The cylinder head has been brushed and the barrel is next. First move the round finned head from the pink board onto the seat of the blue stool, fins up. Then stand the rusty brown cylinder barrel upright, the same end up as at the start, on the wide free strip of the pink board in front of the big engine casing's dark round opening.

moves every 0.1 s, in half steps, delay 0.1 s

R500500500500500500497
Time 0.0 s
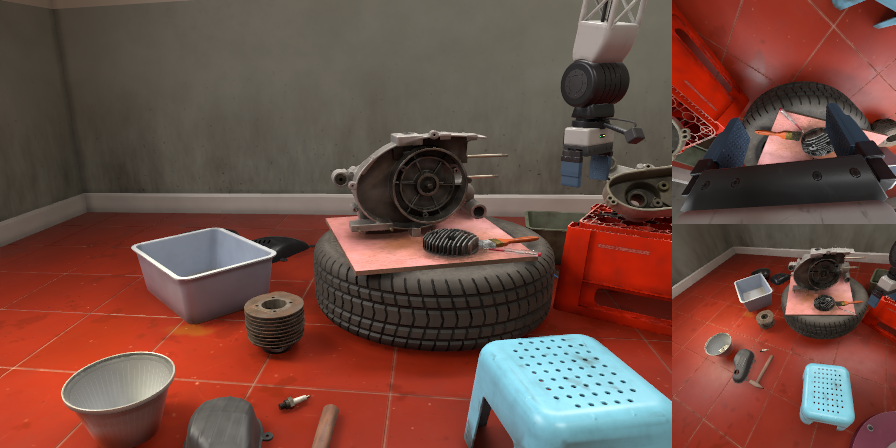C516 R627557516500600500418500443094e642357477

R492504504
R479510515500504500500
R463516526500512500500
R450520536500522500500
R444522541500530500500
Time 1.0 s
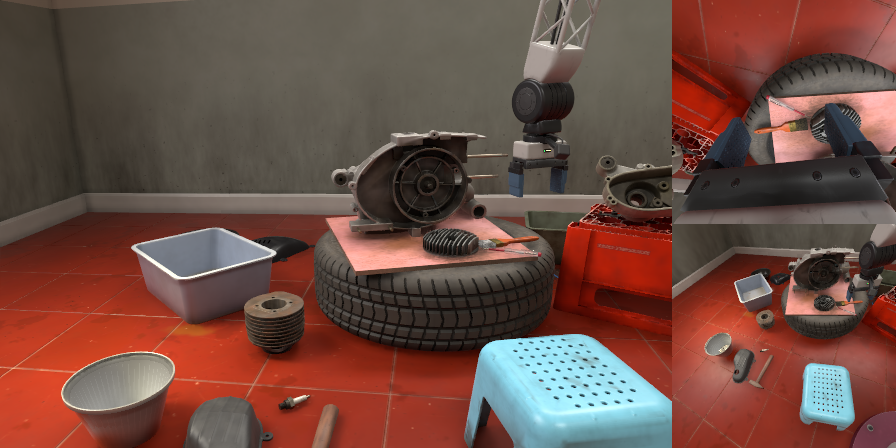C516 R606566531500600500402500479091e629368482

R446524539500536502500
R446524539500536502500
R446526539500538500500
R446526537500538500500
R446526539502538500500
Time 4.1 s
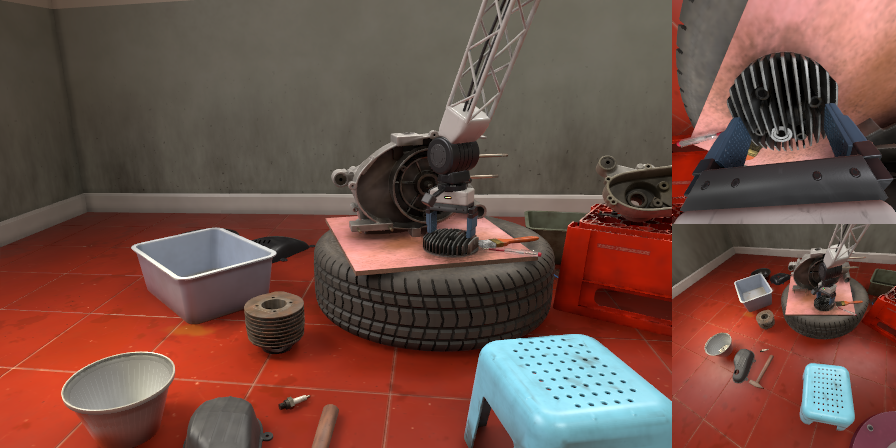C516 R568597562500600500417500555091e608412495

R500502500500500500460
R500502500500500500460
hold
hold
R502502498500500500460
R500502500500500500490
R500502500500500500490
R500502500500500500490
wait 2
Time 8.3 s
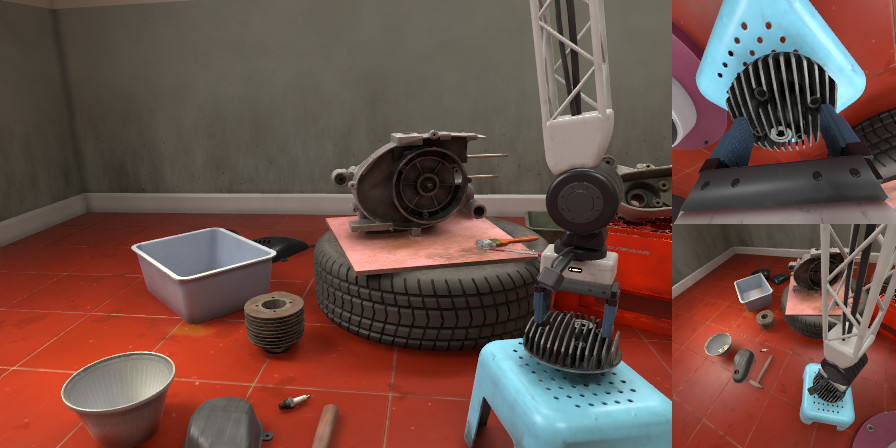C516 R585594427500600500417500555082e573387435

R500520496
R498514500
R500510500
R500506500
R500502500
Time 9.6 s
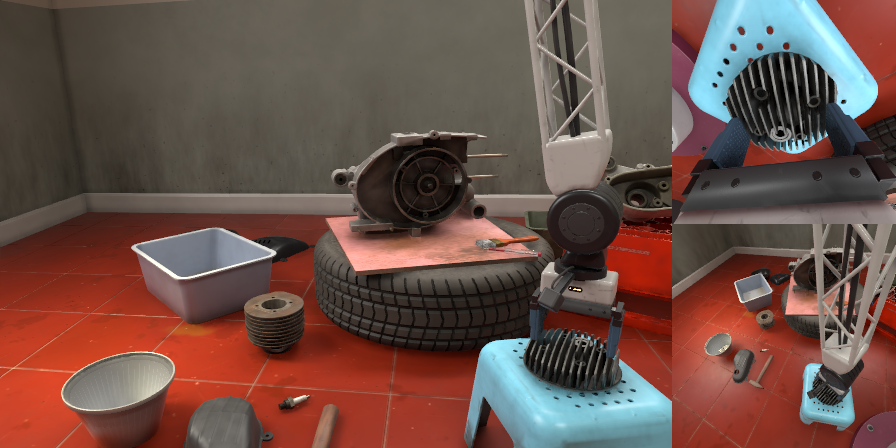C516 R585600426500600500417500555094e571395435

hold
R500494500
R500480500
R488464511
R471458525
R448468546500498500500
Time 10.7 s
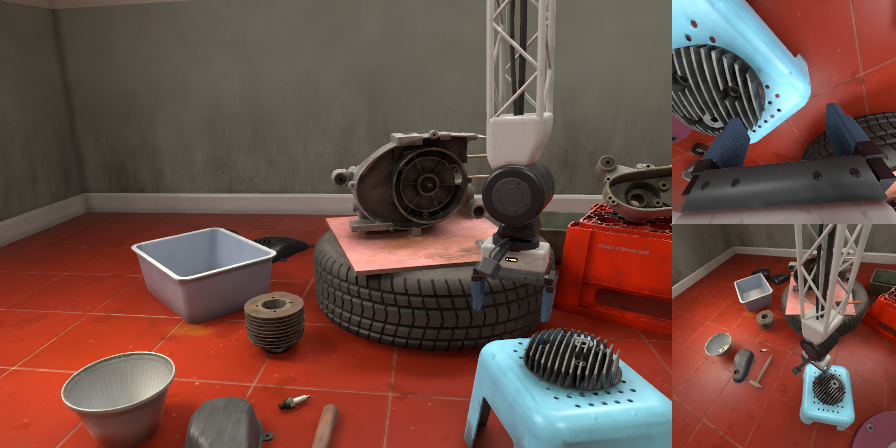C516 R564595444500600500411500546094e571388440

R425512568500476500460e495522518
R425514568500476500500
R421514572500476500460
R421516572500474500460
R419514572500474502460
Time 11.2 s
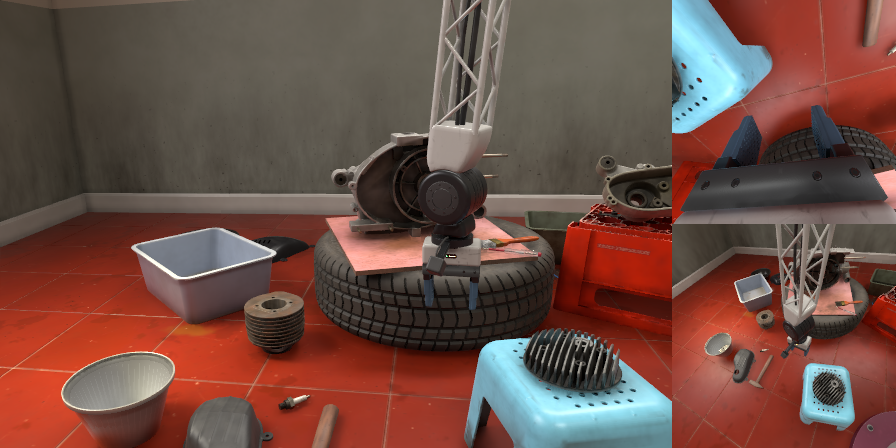C516 R544598463501600500403501524055e569394445

R421516572500474502460
R421516572500474500473
R421516572500474500500
R421514572502476500500
R421514572502476500500
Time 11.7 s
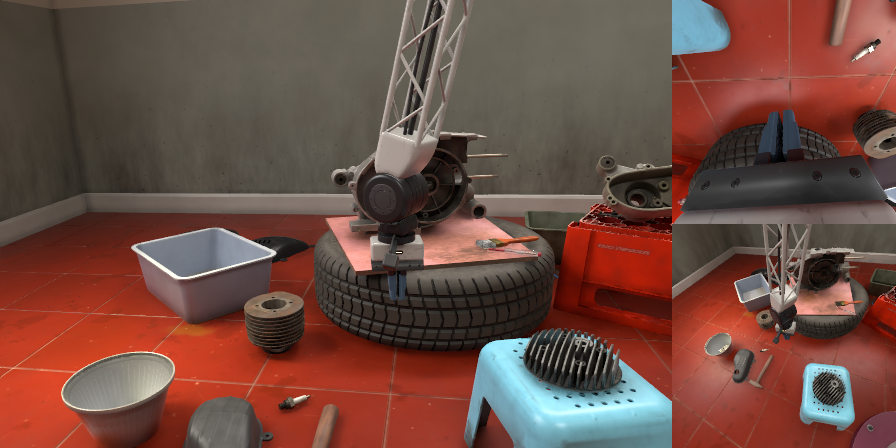C516 R523603482500600499400500500004e565404451

R421516572500474502500
R421516572500474502500
R421516572502474502500
R419514572502474502500
R421516572504476504500
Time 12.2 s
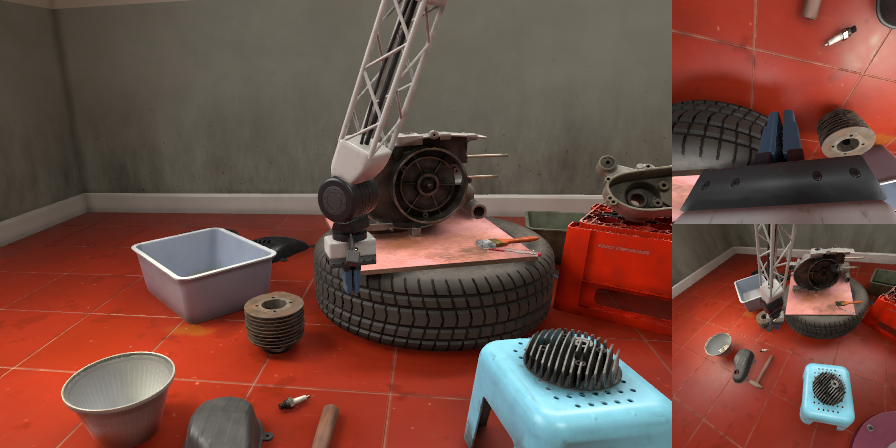C516 R501607501500600500403500476004e561418457

R421518572506480506500
R421522572506484508500
R419526572506488510500
R423528570506494508500
R429530563506498508500
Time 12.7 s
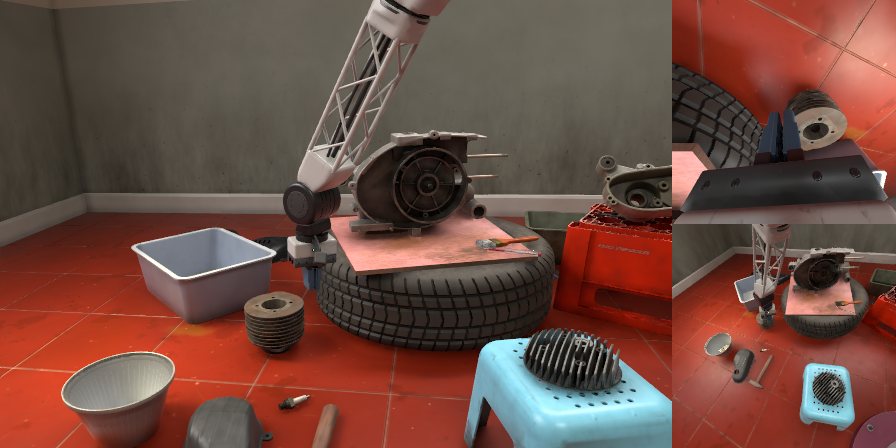C516 R480613520494600504408496461004e558436461

R433532559
R439534555504502504500e504602502
R444534551504502504500e514614493
R458528538502500504500e514598491
R471520525
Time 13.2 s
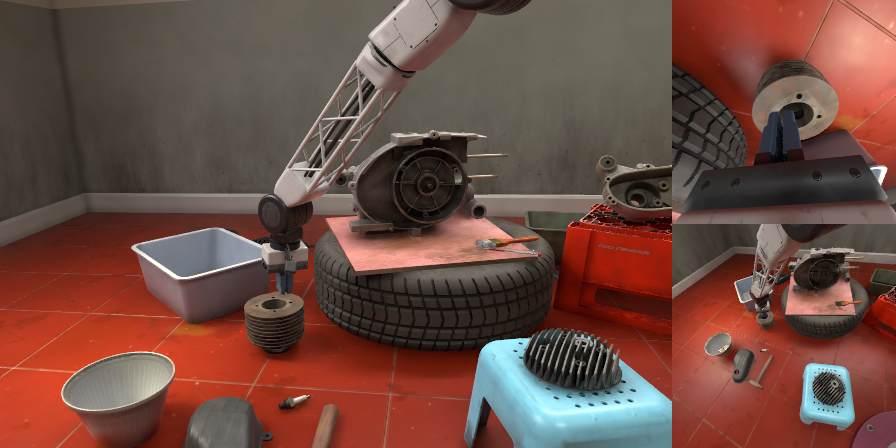C516 R463621535491599507408495461004e559462462

R485512513
hold
R498500500
hold
hold
hold
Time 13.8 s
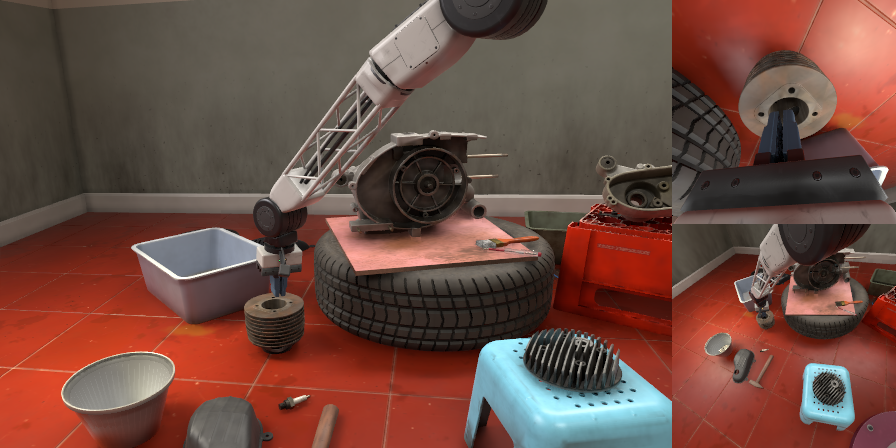C516 R460623538490599508408494461004e560472461

R492510510
R483522521502500502500
R485542521502500504500
R487550517504500504500
R494552508
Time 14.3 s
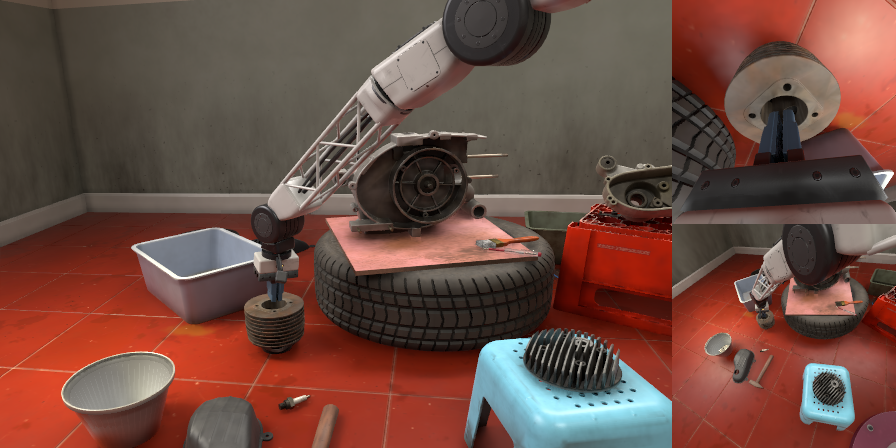C516 R458629541489599509408493461004e561482461

R496544504e510558494
R498540502500500502500e506546498
R498538502e510554494
R500534500e512556491
R498530502e515560487
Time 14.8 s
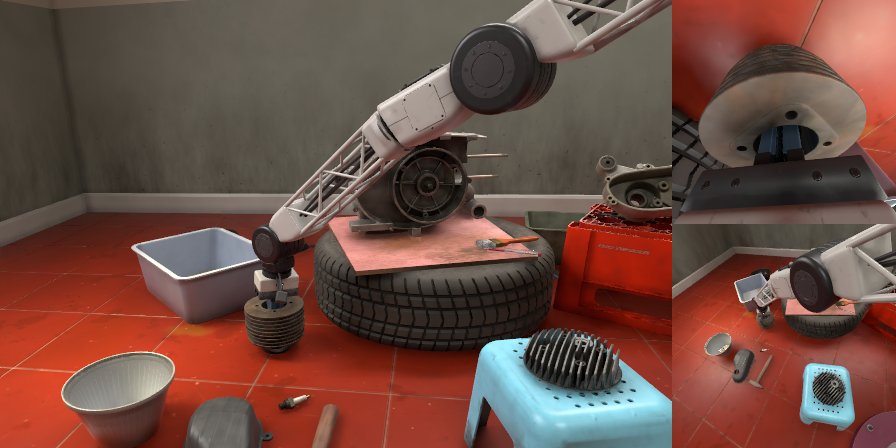C516 R457641542488599509408493461004e564500459

R500520500500500500500e512542491
R510512494498500496528e502506500
R512504491496500496500e492482506
R514504489496500496500
R512504491498500496500
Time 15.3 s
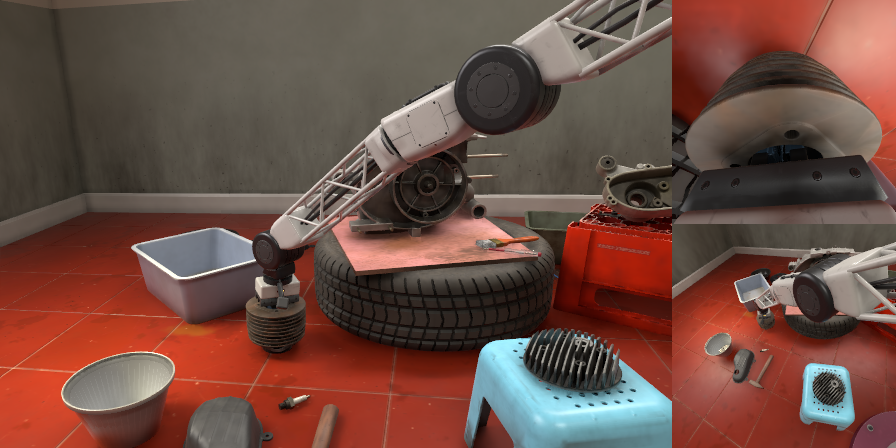C516 R458644541490599507408494461014e565507458

hold
hold
R502502498
hold
hold
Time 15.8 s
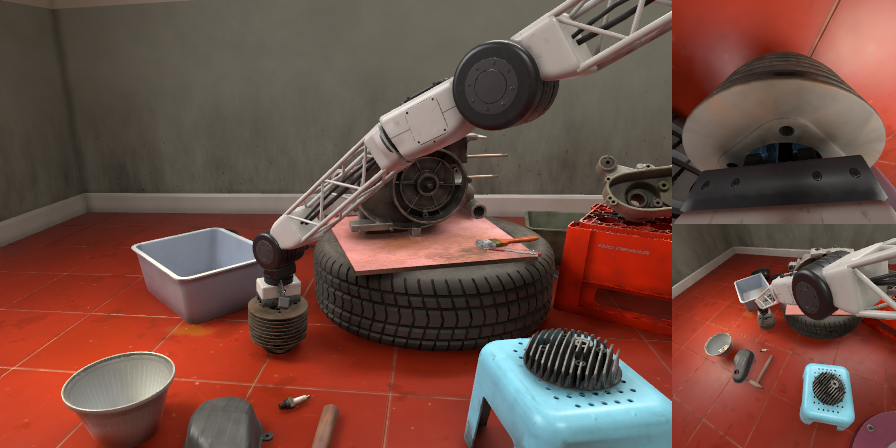C516 R459644541492599506408495461018e565505458

R502498498
R502492498
R502484500
R500476500500500500500
R498462502498500496500
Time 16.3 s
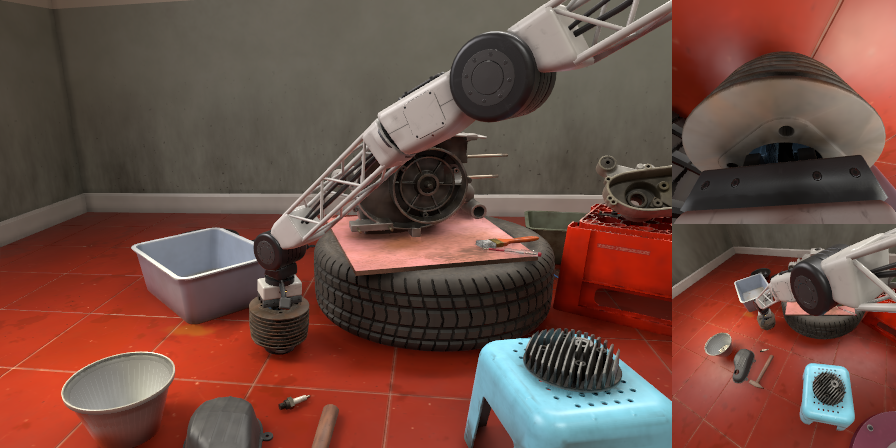C516 R460644540492600506408495461018e564502459

R494444504494500490500
R492438506492500490500
R492446506494500492500
R492458506
R492468506500500498500
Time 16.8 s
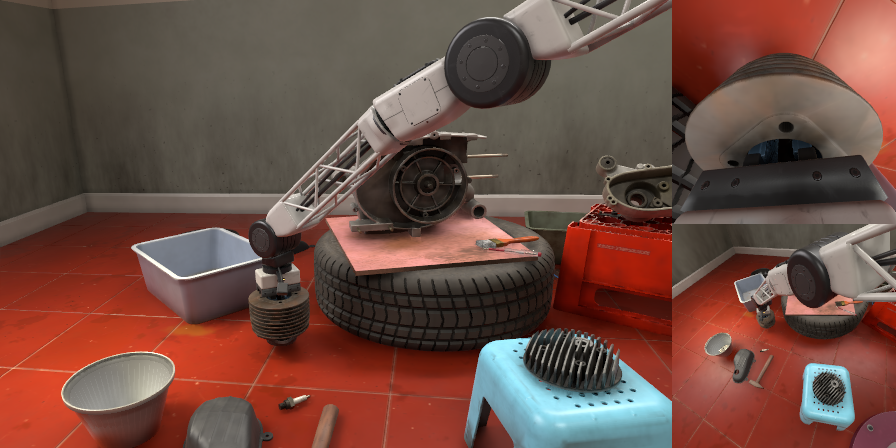C516 R460637539500600500408500461019e562497461

hold
hold
hold
hold
hold
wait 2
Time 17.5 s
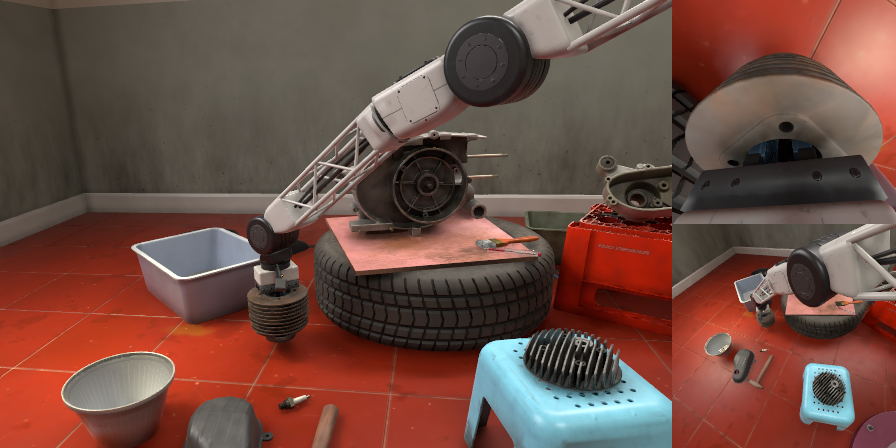C516 R460635540500600500408500461019e562497461

hold
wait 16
R498470502
R498454502
R494428504
R496408502e463354528
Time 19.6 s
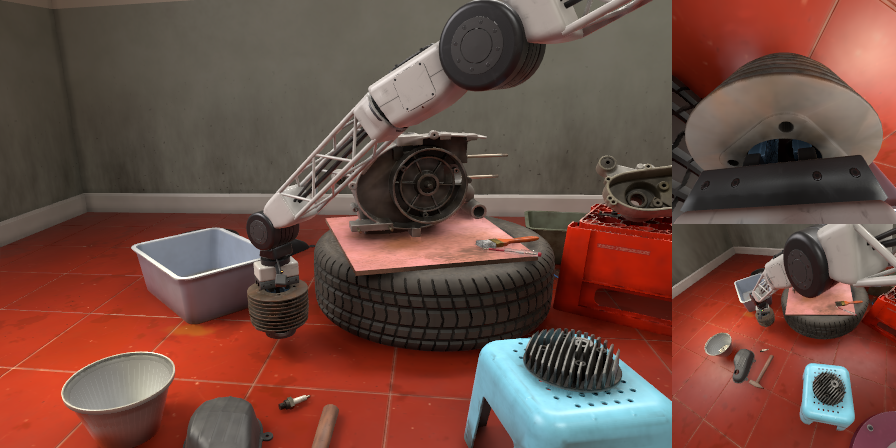C516 R460631540500600500408500461019e560491462

R496388502e461330532
R498376502e467328526
R500370502
R502370502
R508372502
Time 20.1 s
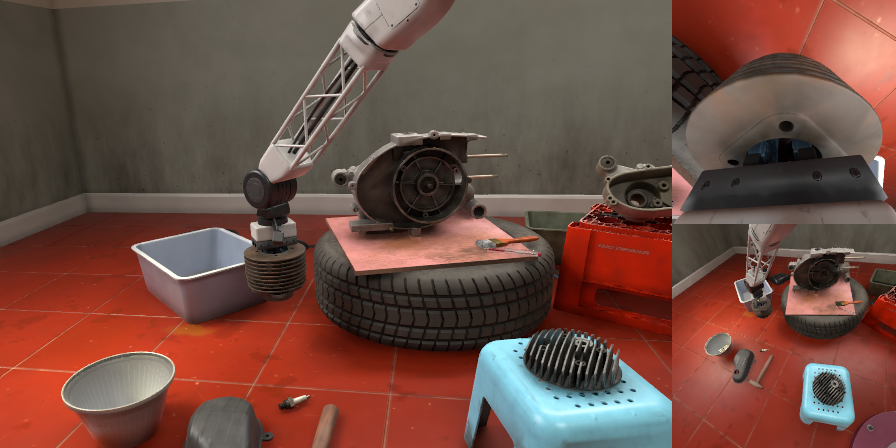C516 R460606540500600500408500461019e552455468

R516376503
R536384504
R556398505
R580432506
R599464509
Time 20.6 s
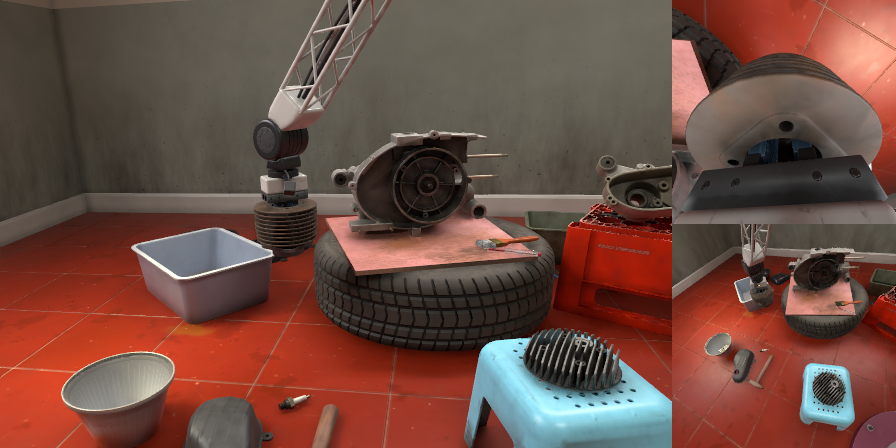C516 R470580541500600500408500461019e554421471

R611484515
R609484521
R605482525
R607482527
R607484529
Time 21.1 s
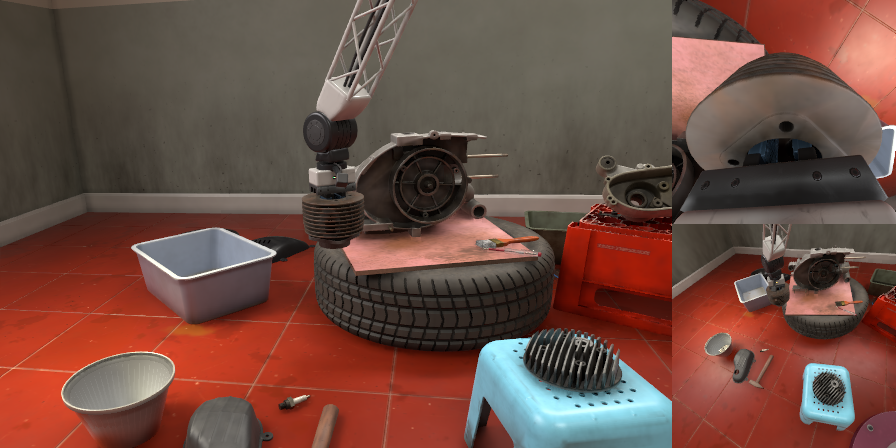C516 R498579546500600500408500461019e564405479

R605484529
R606486531
R605484529
R606484531
R605484529
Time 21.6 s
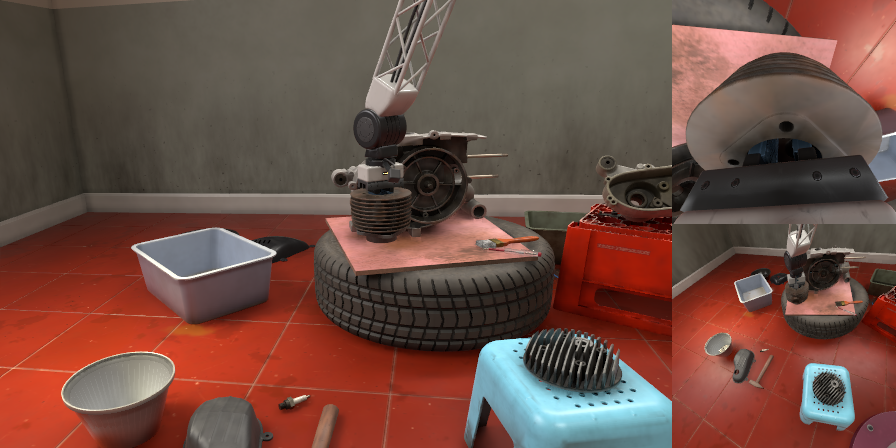C516 R526579554500600500408500461019e578397489

R605486529
R603486529e558466539
R599494529
R589502526
R565516519
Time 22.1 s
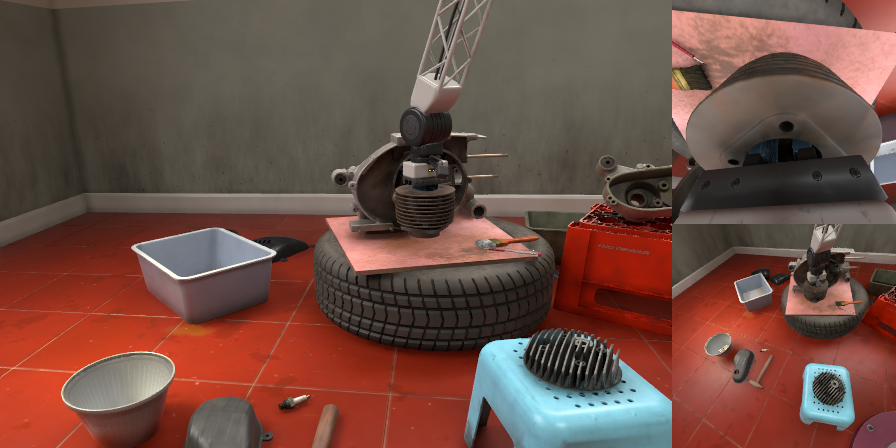C516 R554580562500600500408500461019e593392500

R543524512
R522526503
R510518504
R502510502
R500502500
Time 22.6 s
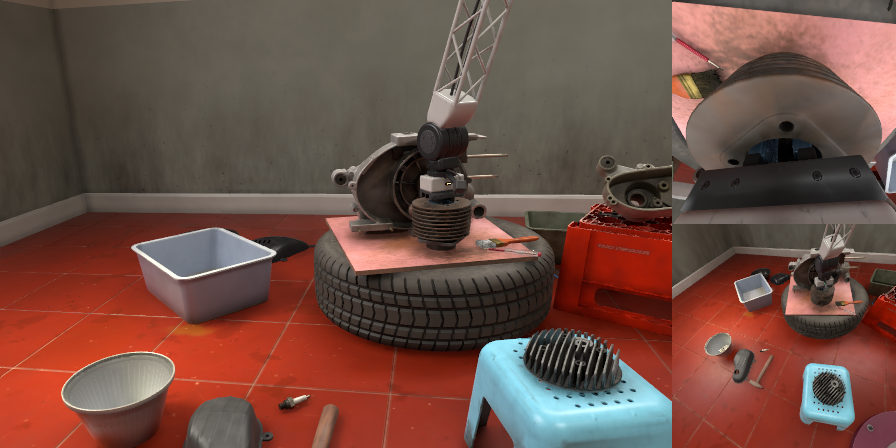C516 R562590564500600500408500461019e599399505

R498496500
R498496500
R500498500
R500500498
hold
hold
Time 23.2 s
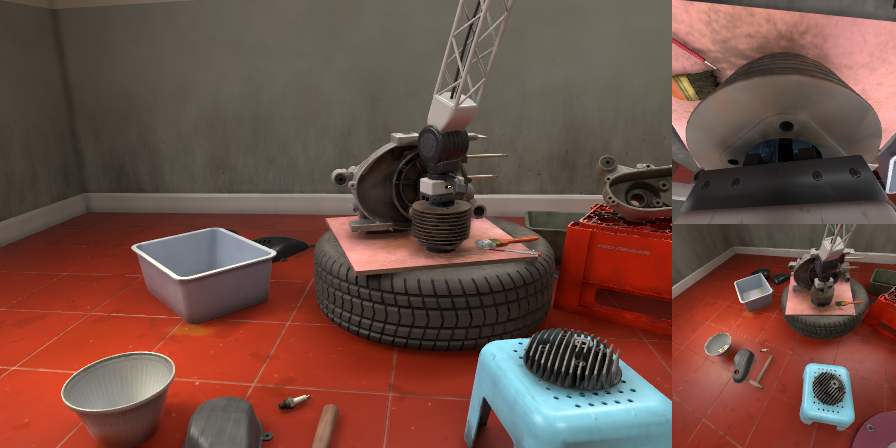C516 R562591564500600500408500461019e599401505

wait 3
R500502498500500500491
R500504498500500500491
R500504500498500500491
hold
R500498498
